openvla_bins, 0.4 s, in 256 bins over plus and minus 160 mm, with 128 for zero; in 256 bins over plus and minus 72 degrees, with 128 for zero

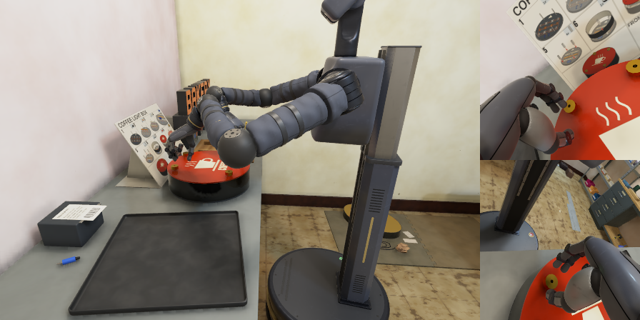R -15 -68 1154, 2 93 35, 72 23 -65, 35, tips 15 22 125, 24 71 126, 6 72 125, -10 40 66, -21 39 60. L -211 -11 1007, -2 93 38, 100 5 -8, 35, tips 15 -22 124, 24 -72 125, 6 -71 125, -10 -40 66, -21 -39 60. Base. Camera 504, 0 -93 -37

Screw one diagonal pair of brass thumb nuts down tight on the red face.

129 140 124 129 123 128 93 128 128 128 128 128 128 128 128 128 128 128 128 128 128 128 104 131 135 128 85 111 92 128 128 128 128 128 128 128 128 128 128 128 128 128 128 128 128 128 128
